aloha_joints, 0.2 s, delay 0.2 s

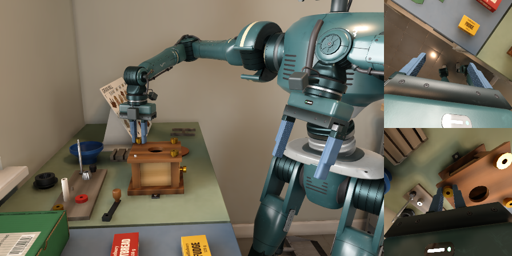R joints 65 95 -80 111 -93 75 165, 329 -478 132, 0 0 -100, -52 85 0, 23. L joints 88 40 -84 136 -105 89 75, 351 92 232, 30 -11 -95, -34 -94 0, 102. Torso joints 437. Base. Camera 845 333 444, -66 -70 -28, -73 68 0
[1.543, 0.703, -1.473, 2.374, -1.837, 1.562, 1.310, 0.92, 1.133, 1.660, -1.400, 1.931, -1.629, 1.306, 2.878, 0.21, 0.437, 0.000, 0.000, 0.000]

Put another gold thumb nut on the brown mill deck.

[1.542, 0.703, -1.474, 2.373, -1.840, 1.561, 1.310, 0.92, 1.102, 1.659, -1.373, 1.932, -1.635, 1.301, 2.234, 0.35, 0.438, 0.000, 0.000, 0.000]
